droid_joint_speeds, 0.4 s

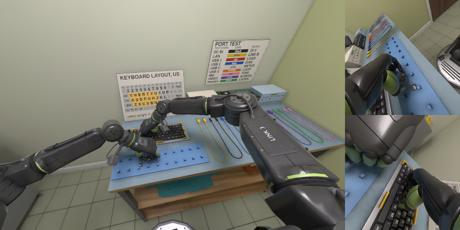R joints 91 16 -109 72 117 -44 -47, 535 19 6, 10 -8 -99, 3 100 -7, 13, tips 17 27 106, 18 65 105, 7 44 74, -10 41 66, -22 39 60. L joints 68 37 -77 107 92 -62 -32, 394 30 19, 0 0 -100, 9 100 0, 4, tips 17 -33 106, 18 -59 108, 7 -45 63, -11 -42 56, -22 -42 51. Torso joints 364. Base. Camera 105 -17 517, 75 -16 -64, -20 -98 0

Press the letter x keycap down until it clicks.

[0.03, 0.00, 0.01, 0.01, 0.00, -0.02, 0.02, 0.84, 0.000, 0.000, 0.000, 0.000, 0.003, 0.002, 0.000, 0.000, 0.000, 0.000, 0.000, 0.000, 0.000, 0.000, 0.000, -0.01, 0.08, 0.03, -0.01, 0.07, -0.03, -0.11, 1.00, 0.000, 0.000, 0.000, 0.000, 0.000, 0.000, 0.000, 0.000, 0.000, 0.000, 0.000, 0.000, 0.000, 0.000, 0.000, 0.000, 0.000, 0.000, 0.000]
